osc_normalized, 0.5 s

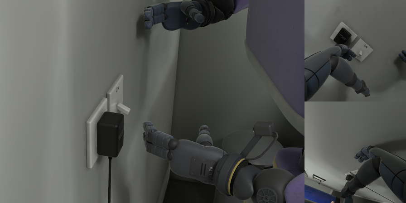R 337 -119 1023, 10 99 1, 99 -10 -12, 83, tips 17 -11 104, 26 92 107, 7 92 107. L 331 61 874, 19 -98 -10, -98 -19 -4, 83, tips 17 11 104, 26 -92 107, 7 -92 107. Camera 405 662 1236, -4 -89 -45, -100 2 6

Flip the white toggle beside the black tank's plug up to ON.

[0.000, -0.002, 0.000, 0.000, 0.000, 0.000, -1.00, 0.000, 0.000, 0.000, 0.000, 0.000, 0.000, 0.000, 0.000, 0.000, 0.029, -0.136, -0.060, 0.008, 0.046, 0.003, -1.00, 0.000, 0.000, 0.000, 0.000, 0.000, 0.000, 0.000, 0.000, 0.000]
